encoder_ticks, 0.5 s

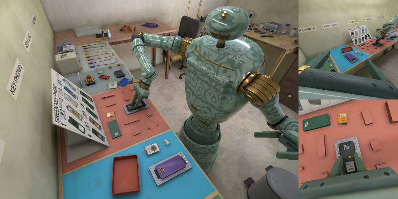R joints 111 44 -117 129 -151 84 72, 480 -178 37, 48 -1 -88, -2 -100 0, 35. L joints -31 10 88 136 -75 97 -105, 216 403 209, 86 -51 -7, -49 -77 -40, 110. Torso joints 263. Base. Camera 719 468 675, -35 -66 -66, -89 46 0
3313,2553,716,3517,327,2998,2866,35,1695,2158,3048,3596,1200,3151,854,110,263,0,0,2048

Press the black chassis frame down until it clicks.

3330,2570,733,3502,385,2969,2800,35,1695,2159,3053,3597,1204,3152,856,110,262,0,0,2048
